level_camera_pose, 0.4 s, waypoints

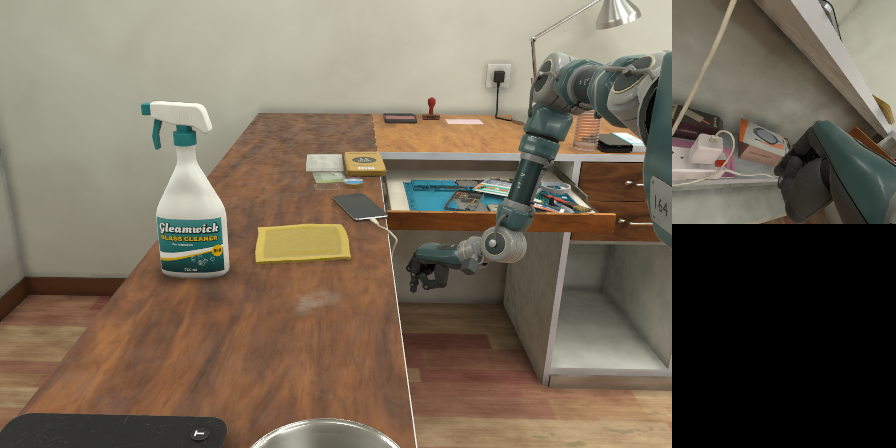R 173 596 1194, -35 91 22, -76 -41 50, 0, tips 21 44 80, 17 48 124, 6 44 74, -10 40 66, -22 38 60. Camera 759, 0 35 94, 100 0 0
R543649548465591522424459550000t500500500i500500500m500500500r500500500l500500500

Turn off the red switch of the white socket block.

R526664549r500500501
